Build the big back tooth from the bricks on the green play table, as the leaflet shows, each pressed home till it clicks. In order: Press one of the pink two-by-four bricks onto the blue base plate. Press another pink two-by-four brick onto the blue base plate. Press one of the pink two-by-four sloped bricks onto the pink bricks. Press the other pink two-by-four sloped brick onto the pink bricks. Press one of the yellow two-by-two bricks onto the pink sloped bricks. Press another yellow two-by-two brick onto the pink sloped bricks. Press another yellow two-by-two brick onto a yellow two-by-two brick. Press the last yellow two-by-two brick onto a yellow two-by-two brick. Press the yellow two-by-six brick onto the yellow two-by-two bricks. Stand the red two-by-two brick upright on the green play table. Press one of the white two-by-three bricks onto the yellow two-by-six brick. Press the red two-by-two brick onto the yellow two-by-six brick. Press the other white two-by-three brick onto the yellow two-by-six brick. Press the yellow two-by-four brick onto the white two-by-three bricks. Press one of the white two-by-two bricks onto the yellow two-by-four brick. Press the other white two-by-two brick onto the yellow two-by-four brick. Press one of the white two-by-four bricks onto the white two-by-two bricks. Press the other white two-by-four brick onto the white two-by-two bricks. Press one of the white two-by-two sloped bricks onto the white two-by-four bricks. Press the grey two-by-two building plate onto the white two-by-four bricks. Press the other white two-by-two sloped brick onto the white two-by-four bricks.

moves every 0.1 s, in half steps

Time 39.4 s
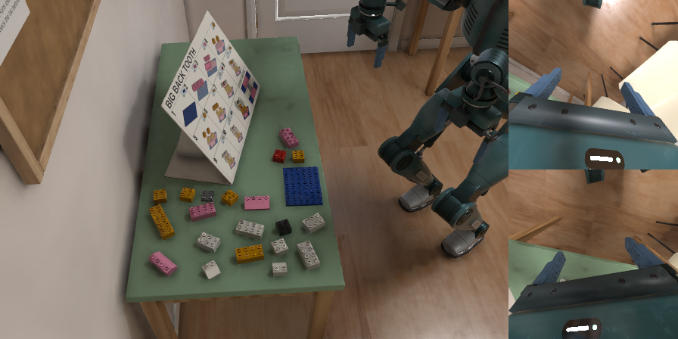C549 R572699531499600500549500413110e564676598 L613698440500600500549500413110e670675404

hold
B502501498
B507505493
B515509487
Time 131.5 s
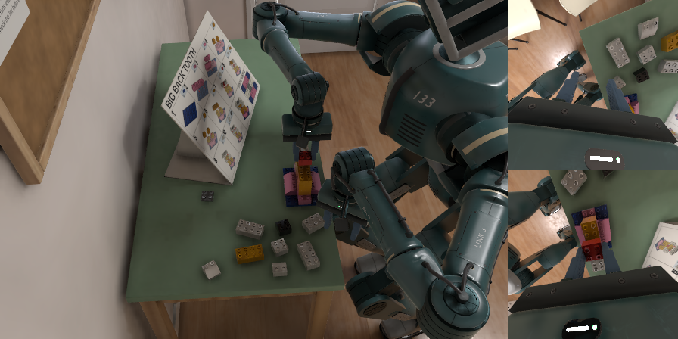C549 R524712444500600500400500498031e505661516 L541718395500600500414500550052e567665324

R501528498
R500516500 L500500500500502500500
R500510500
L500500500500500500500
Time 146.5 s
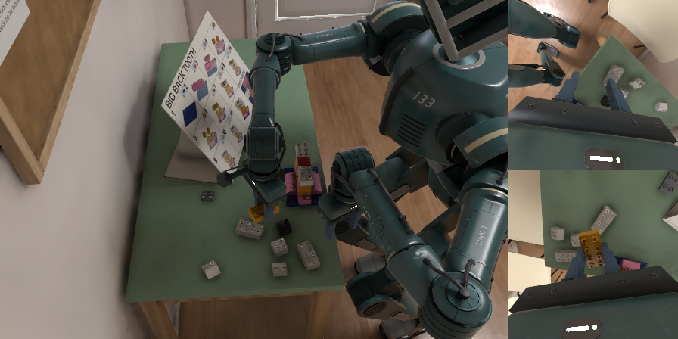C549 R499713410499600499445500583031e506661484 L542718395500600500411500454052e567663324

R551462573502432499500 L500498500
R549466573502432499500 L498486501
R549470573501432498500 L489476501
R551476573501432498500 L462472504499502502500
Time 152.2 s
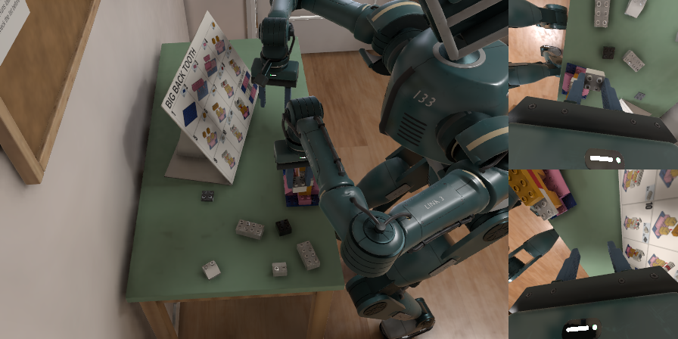C549 R506701485499600499403500523052e523661554 L521708424499600500400499491031e541659350

R469488620502544501500 L538488570501520498500
R471490620500546500500 L528510553500512500500e479494540
R471492620502548501500 L515522529
R472492617502548501500 L504520509
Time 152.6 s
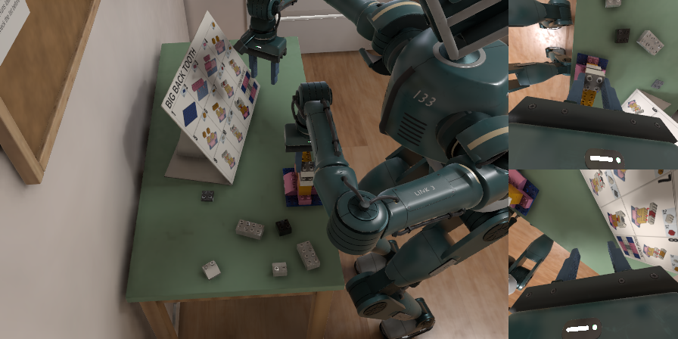C549 R500699510499600499416500554052e540662569 L526709433500600499400500498031e536657359

R472492617502548499500 L500518500
R470492616500550500500 L500510500
R468494616502550501500 L500504500
R468496616502550501500
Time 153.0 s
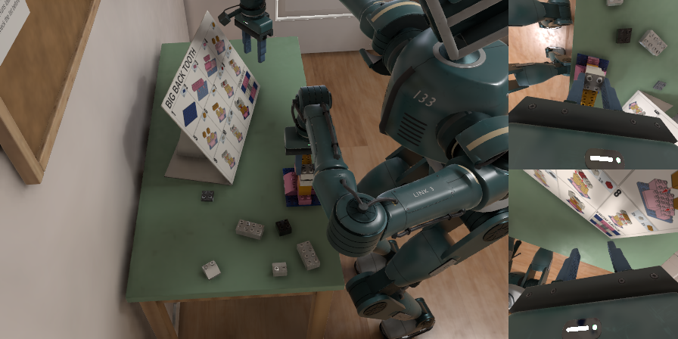C549 R493697535500600499441500580052e552663575 L526711433500600500400500498031e536658359

R466496615502550499500
R462498614502550501500
R455500610502548501500
R449506609502548501500
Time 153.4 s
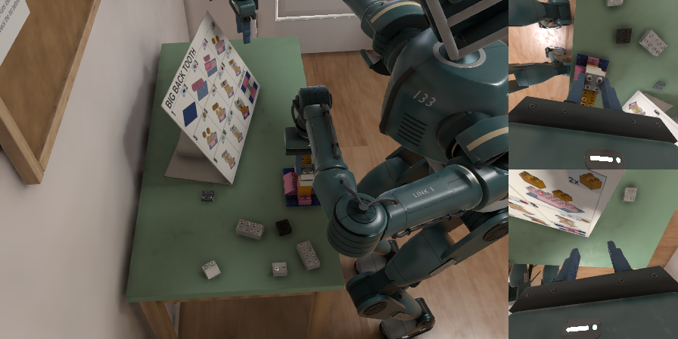C549 R485697559500600499473501596052e555663576 L526711433500600500400500498031e536658358

R437516606502544501500
R429530597502538501500e450496479
R422554579502524501500e437498471 Le502496501
R423578556502512501500
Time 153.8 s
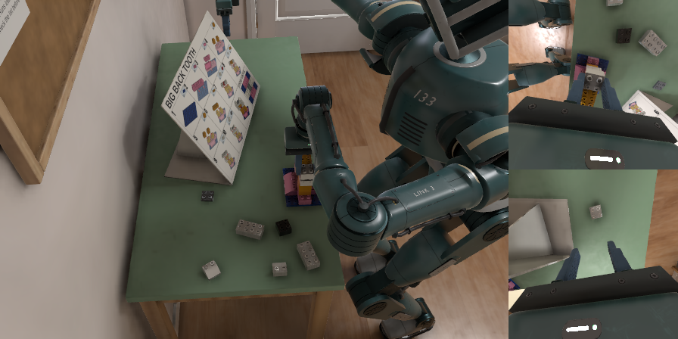C549 R471705577501600499496501600052e546662572 L526711433500600500400500498031e536658358

R438592533
R457598514
R475586502
R486570498
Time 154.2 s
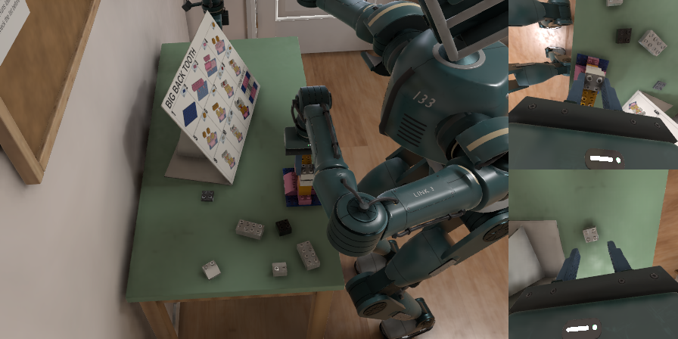C549 R463724581501600500497500600052e536667567 L525711433500600500400500498031e536658358

R492546498
R496530499
R499514498
hold
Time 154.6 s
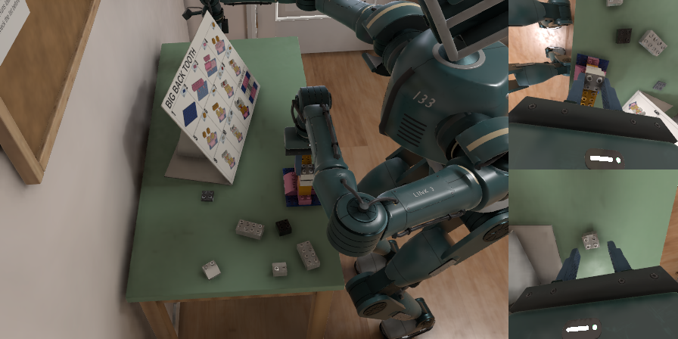C549 R463729581500600500497500600052e536669566 L525711433500600500400500498031e536658358

hold
hold
hold
L500502506
L501504511
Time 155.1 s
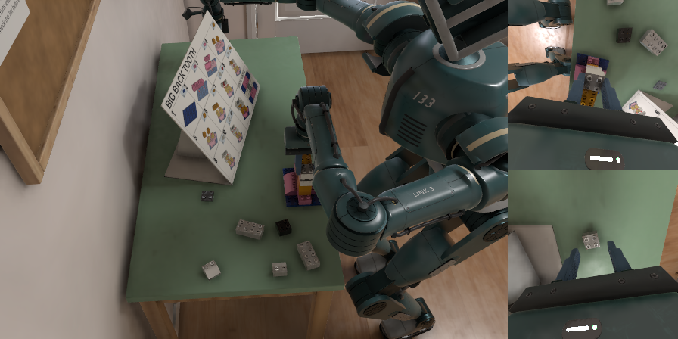C549 R463729581500600500497500600052e536669566 L526711434500600500400500498031e536658359

L500508508
L499510504
L499510502
L500510500
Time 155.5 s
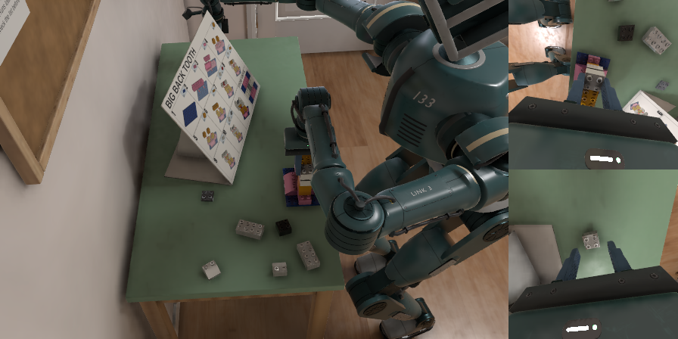C549 R463729581500600500497500600052e536669566 L525713434500600500400500498031e535659360

L500510500
L501512498
R500502500 L502516499
L502520499
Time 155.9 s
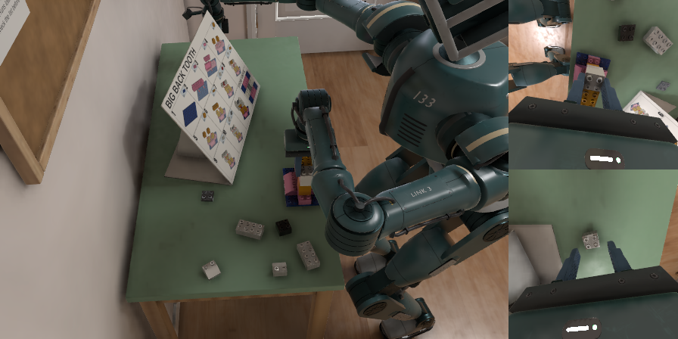C549 R463729581500600500497500600052e536669566 L526714434499600500400499498031e535660360

L502518499499500498500
hold
hold
R499522498 L502514499
R498542493500498500500 L501510498
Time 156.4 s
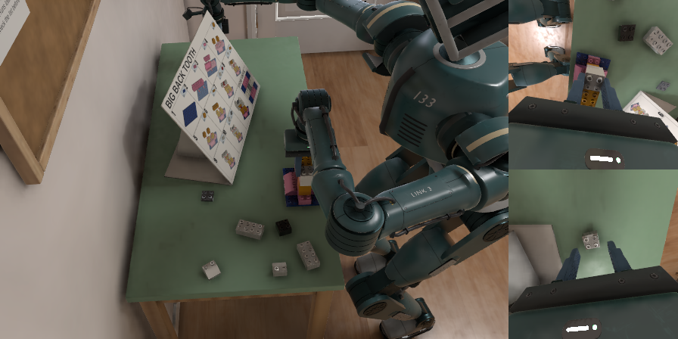C549 R463730580500600500497500600052e536669566 L526714434499600500400499498031e535660360

R498550493 L500506500
R499542496500498500468 L500504500501500498521
R498528499
R500516500 L500502500500500500500
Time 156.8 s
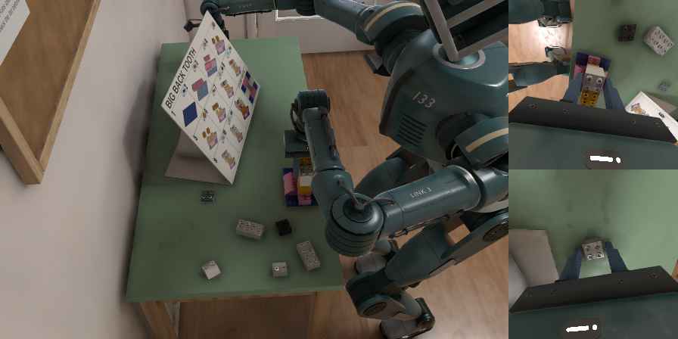C549 R462739579500600500495500600039e535672565 L525715434500600500400500498043e535660360

hold
R500502500
hold
hold
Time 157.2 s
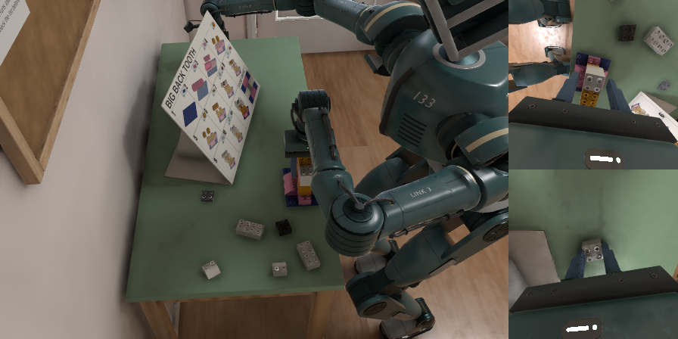C549 R462740579500600500495500600031e534672565 L526715434500600500400500498052e535660360

L500500500
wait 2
R500488500 L501488498
R504470499 L500474494
R518442501 L499460473500496500500
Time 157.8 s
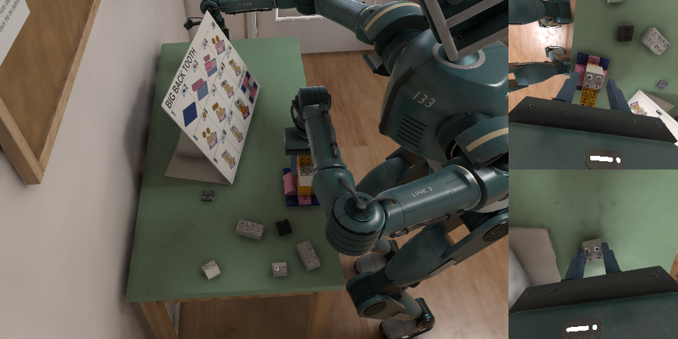C549 R463736579500600500495500600031e535671566 L525711433500600500400500498052e536659359

R537424499 L498456444500490500500
R569422487 L498478413500482500500
R598432474 L496508387500474500500
R609450454498494499500 L496532381500472500500
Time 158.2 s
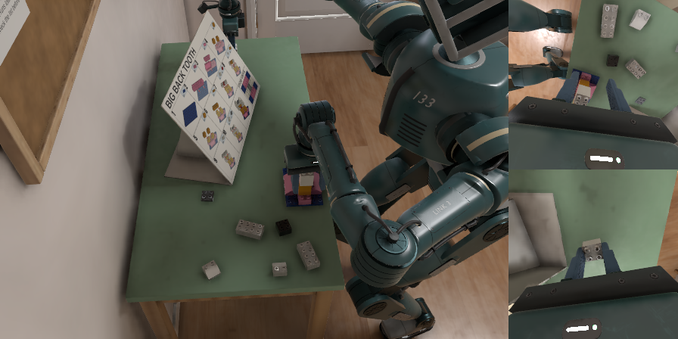C549 R479720576499600501495499600031e551666575 L525709414500600500401500483052e545658345

R610464436499486498500 L495546383500474500500
R602474417499476498500 L497560402498480499500
R590478408499466498500 L497566425498486499500e551524453
R576478398499458498500 L496564451
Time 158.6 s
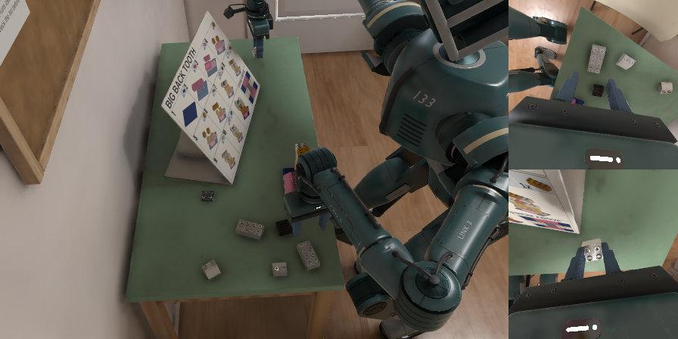C549 R497715561499600501479499598031e569663580 L524719397500600500404500471052e559664330

R565476393499454498500 L499558473
R556474389499450498500 L499544487
R548472386499450498500 L499526496
R539472384496448499500 L500512500
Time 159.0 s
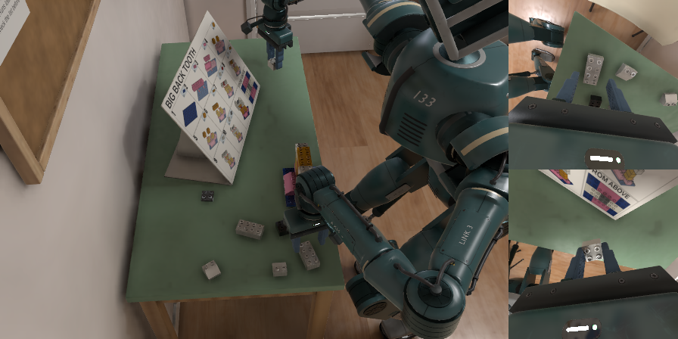C549 R510709536499600501444499583031e571662580 L524729393500600500405500470052e562668328

R533472382498448499500
R529470380499448498500
R527470379499448498500
R524470378499448498500e387496458 Le501500498
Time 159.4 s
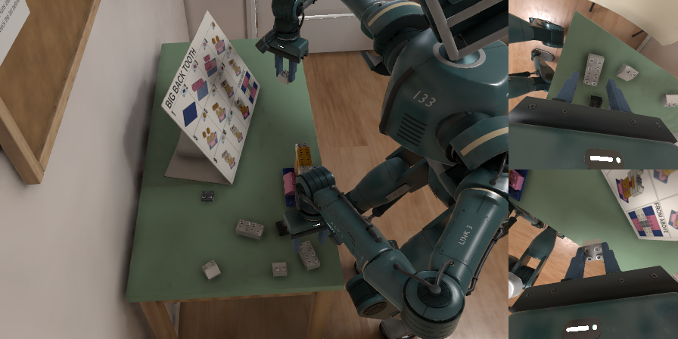C549 R516703511500600501417499556031e555664576 L524729393500600500405500470052e562669328

R521472379498448499500e383486443
R517474378498450499500
R515480378498452499500
R514484374498452499500
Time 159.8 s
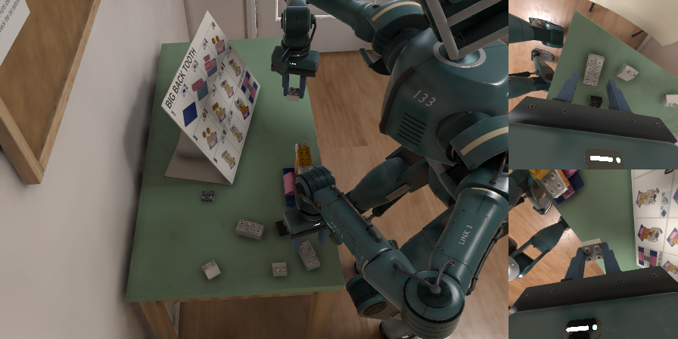C549 R520698489500600500404500528031e529661561 L524729393500600500405500470052e562669328

R514494374500454500500
R515514386500462500500
R513534402498472499500e443508402
R509548432498484499500e466516440
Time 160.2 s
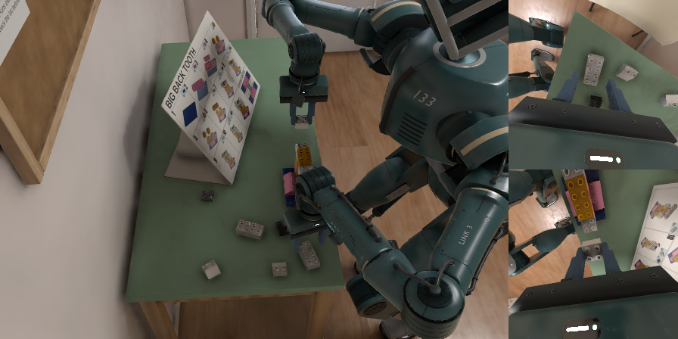C549 R523701463500600501400500498031e511660537 L524729393500600500405500470052e562668328

R506556460
R502548484498500499500
R499530496
R500518500
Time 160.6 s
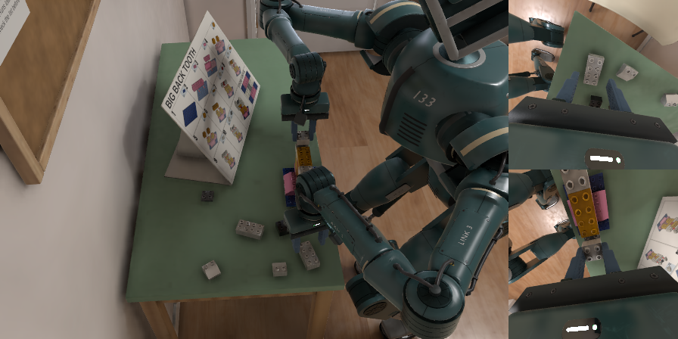C549 R524710460500600500400500497031e509665532 L524729393500600500405500470052e562669328

R500510500
hold
hold
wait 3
R499502496
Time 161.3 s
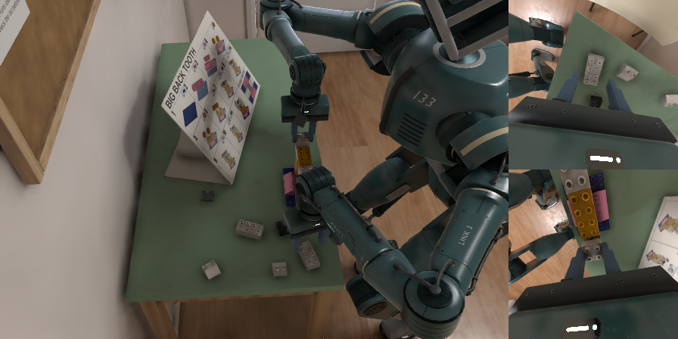C549 R524711460500600500400500497031e509665533 L524729393500600500405500470052e562669328

R499504489498498501500
R499508489
R501510496
R501510498
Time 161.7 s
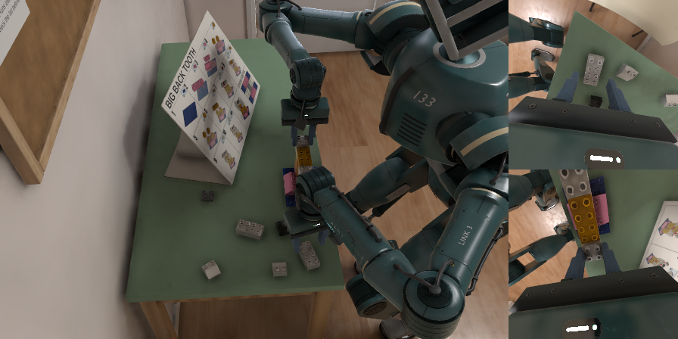C549 R523712458499600499400499496031e509666532 L524729393500600500405500470052e562669328

R500510500
R500510500
R500512500
R502516501501500498500
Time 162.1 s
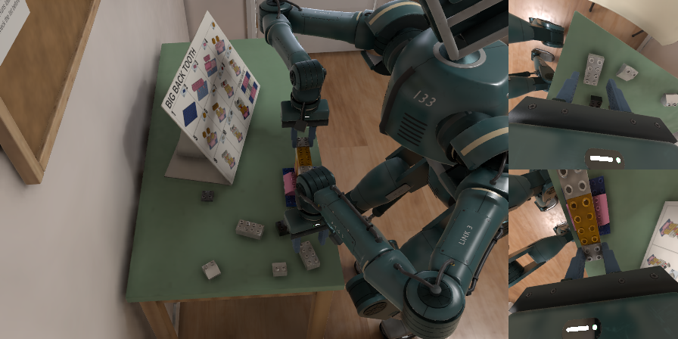C549 R523714458499600499400499497031e509667532 L524729393500600500405500470052e562669328

R502520501
hold
hold
R502512501 L498522499
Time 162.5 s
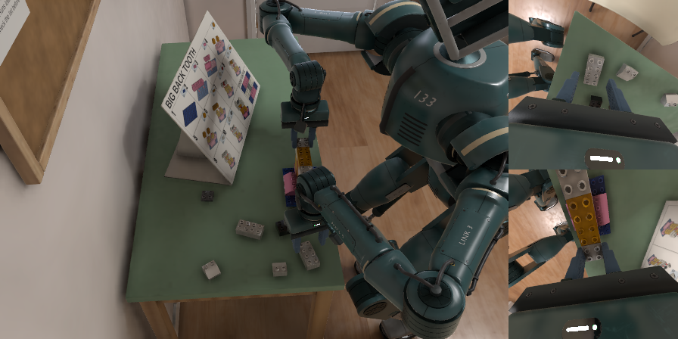C549 R523714458499600499400499497031e509668531 L524729393499600500405500470052e562669328

R500508500 L500542500501498498500
R500504500 L502550501
R500502500500500500521 L500542500500498500468
L500530500
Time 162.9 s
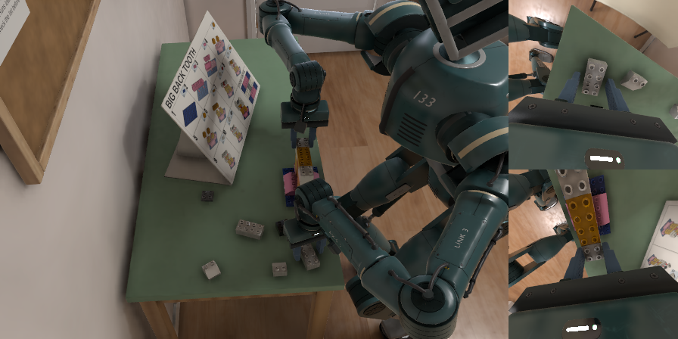C549 R523714458499600500400499497037e509668531 L524739393500600500405500469043e562673329

L500516500
hold
hold
hold
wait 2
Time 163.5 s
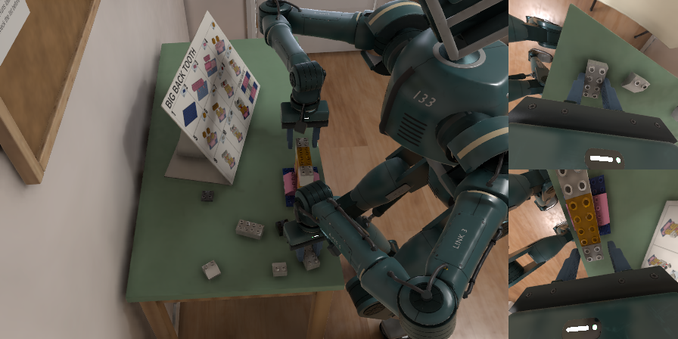C549 R523714458499600499400499497052e509668531 L524740393500600500405500469031e562674329

R498486499 L500490500
R492472498 L499474502
R467462491500490500500 L500446508
R436464485500480500500 L502426517500502500500e489460503
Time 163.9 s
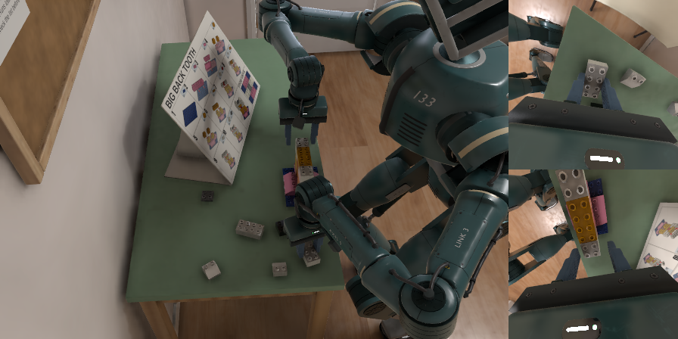C549 R521710457499600499400499494052e509665531 L524734394500600500405500469031e561672329

R405486477500468500500 L500408539500506500500
R387514473500460500500 L501400560500510500500
R389534473500458500500 L502408581500516500500
R397540475500460500500 L502418594500520500500
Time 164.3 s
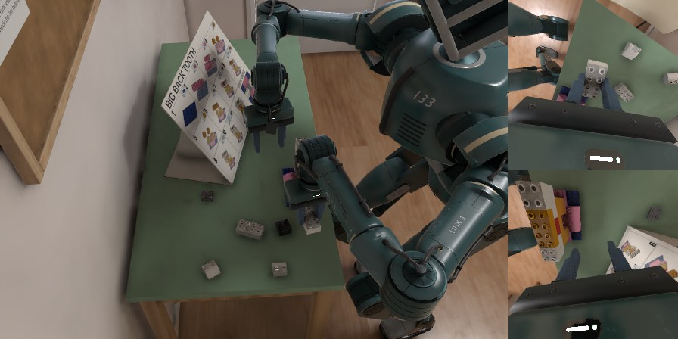C549 R499710452500600500405500469052e507666526 L525715405499600500403500476031e553662335

R414536480499470502500 L504432604501522498500
R432532482499480502500 L503440608501524498500
R455522488499490502500 L504456602500522500500e446468589
R475516493 L502472594502518501500e458474580
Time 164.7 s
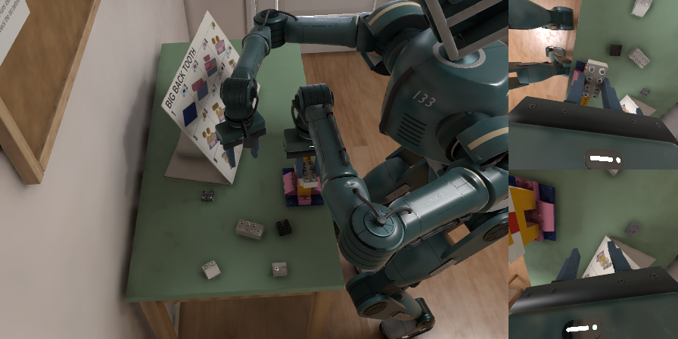C549 R485717449501600500411501454052e506669520 L525702427500600499400500492031e539655353

R488508497 L503498575502512501500
L501520550
L500526525
R500500500 L500522508
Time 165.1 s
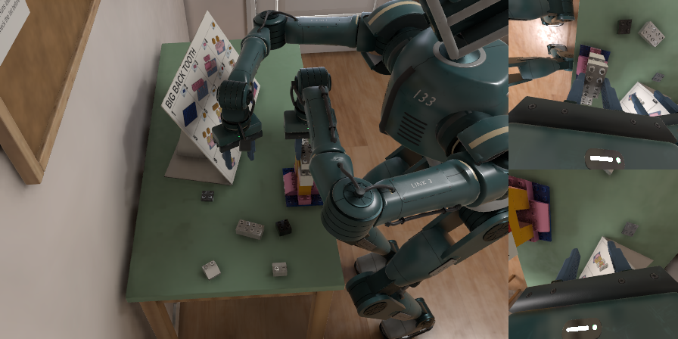C549 R483718448500600500411500454052e505669520 L525704438500600500400500497031e534655364

L500516500
L500510500
hold
hold
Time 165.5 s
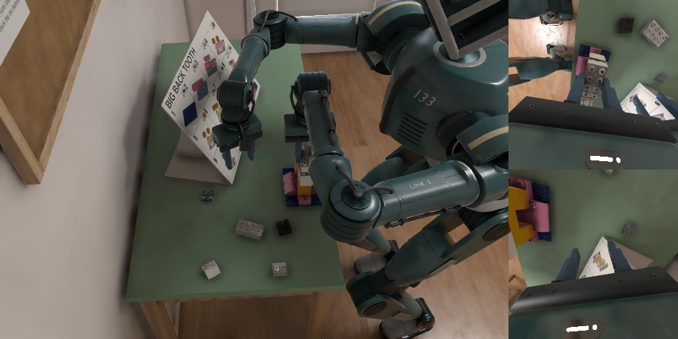C549 R483718448500600500411500454052e505669520 L525706438500600500400500497031e534656364

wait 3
L499506498
L499510498498502501500
L501512498
L500510500
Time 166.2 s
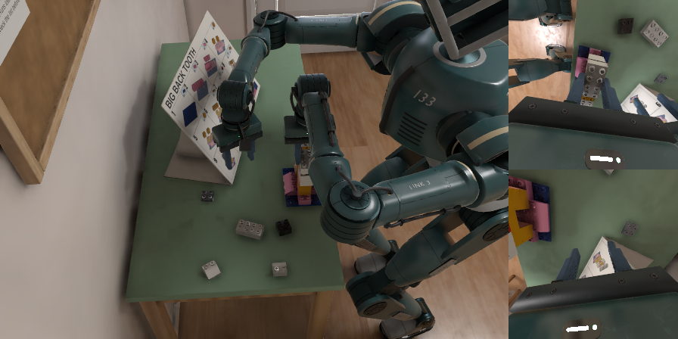C549 R483718448500600500411500454052e505669520 L525708438500600499400500498031e534657364

L500512500
L500512500
L501514498
L501520498
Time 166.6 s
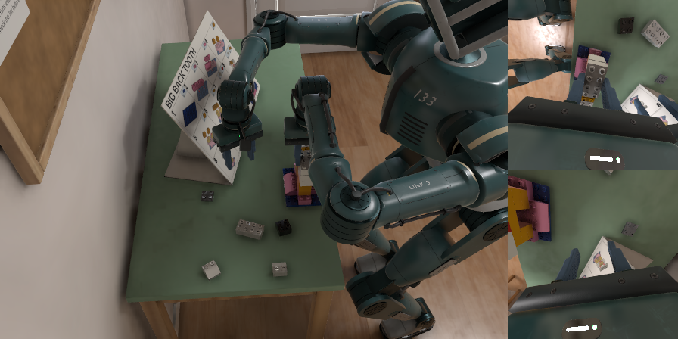C549 R483717448500600500411500454052e505669520 L525709438499600499400499498031e534657364

L502524499499500498500
L502526499
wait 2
L501516498
L501510498
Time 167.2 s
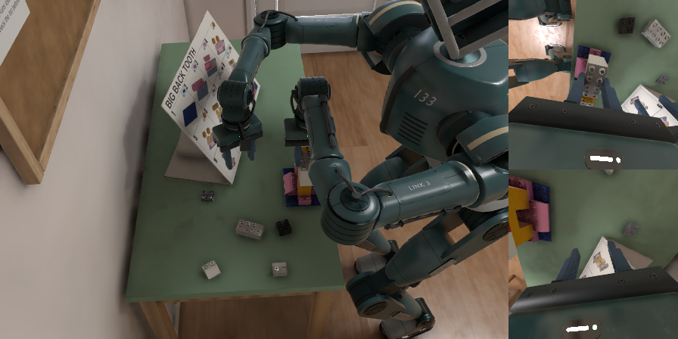C549 R483718448500600500411500454052e505669520 L525710438500600500400500498031e534658364

L500506500
L500502500500500500521
hold
hold
